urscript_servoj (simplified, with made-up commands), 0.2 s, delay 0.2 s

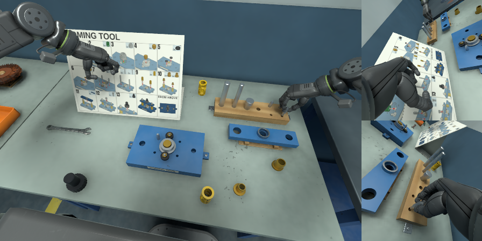R joints 83 50 -97 61 129 -64 -77, 588 -301 74, 0 0 -100, 25 97 0, 4, tips 13 30 105, 21 46 106, 5 46 105, -8 34 50, -18 34 45. L joints 99 72 -96 94 116 -62 -41, 516 320 191, 0 0 -100, -53 85 0, 26, tips 13 -13 91, 13 -66 92, 6 -37 63, -9 -34 56, -18 -33 50. Torso joints 714. Base. Head 9 53. Camera 127 12 546, 59 10 -80, 16 -99 0
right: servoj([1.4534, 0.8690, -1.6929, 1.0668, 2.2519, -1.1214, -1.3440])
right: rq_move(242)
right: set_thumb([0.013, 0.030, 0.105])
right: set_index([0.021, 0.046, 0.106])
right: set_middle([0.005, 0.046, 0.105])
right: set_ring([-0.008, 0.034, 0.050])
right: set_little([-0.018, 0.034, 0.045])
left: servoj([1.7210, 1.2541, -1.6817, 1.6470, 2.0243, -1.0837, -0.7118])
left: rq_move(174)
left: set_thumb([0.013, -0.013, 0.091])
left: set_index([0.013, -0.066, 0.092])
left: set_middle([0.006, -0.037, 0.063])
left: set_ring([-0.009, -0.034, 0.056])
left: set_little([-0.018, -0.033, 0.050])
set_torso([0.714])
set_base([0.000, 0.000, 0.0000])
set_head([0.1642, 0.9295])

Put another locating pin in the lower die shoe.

right: servoj([1.5129, 0.8745, -1.7290, 1.3197, 2.2159, -1.0986, -1.2780])
right: rq_move(255)
right: set_thumb([0.014, 0.038, 0.102])
right: set_index([0.019, 0.041, 0.104])
right: set_middle([0.005, 0.042, 0.103])
right: set_ring([-0.008, 0.035, 0.049])
right: set_little([-0.018, 0.034, 0.043])
left: servoj([1.7220, 1.2537, -1.6811, 1.6460, 2.0247, -1.0853, -0.7117])
left: rq_move(172)
left: set_index([0.013, -0.065, 0.092])
left: set_middle([0.006, -0.037, 0.062])
left: set_ring([-0.009, -0.034, 0.055])
left: set_little([-0.018, -0.033, 0.049])
